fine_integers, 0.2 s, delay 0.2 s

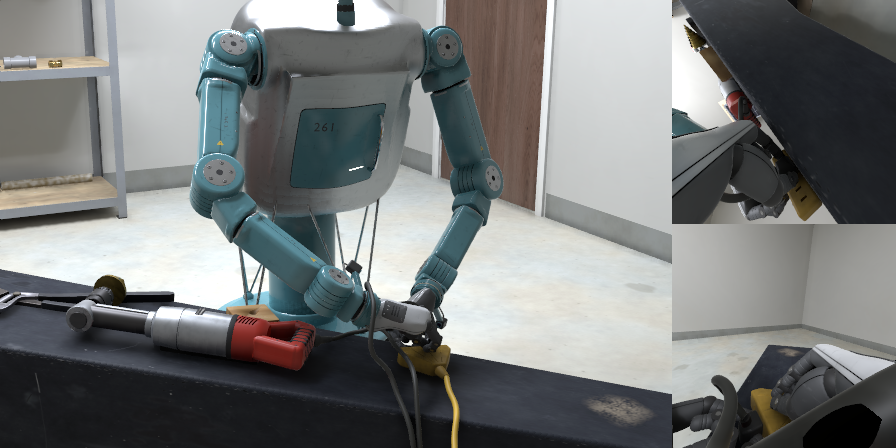R 609 -30 431, -24 61 -76, 81 55 19, 0, tips 15 40 124, 21 50 125, 5 46 122. L 569 -16 399, 94 -15 -30, 17 98 4, 5, tips 18 -38 121, 14 -73 124, 7 -45 63. Camera 1961 -900 1101, -86 43 -27, 45 89 0
60868,-2993,43064,-11147,-22858,-6404,0,1512,3998,12377,2071,5039,12505,465,4609,12184,56864,-1598,39920,1845,18644,-822,525,1752,-3843,12063,1413,-7273,12423,678,-4463,6258

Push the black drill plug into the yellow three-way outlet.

60562,-4190,44279,-11119,-22783,-6436,0,1500,4347,12266,2076,4773,12421,422,4925,12430,56990,-1636,39809,1795,18670,-821,0,2330,-7827,9315,2666,-1524,9058,680,-4468,6253
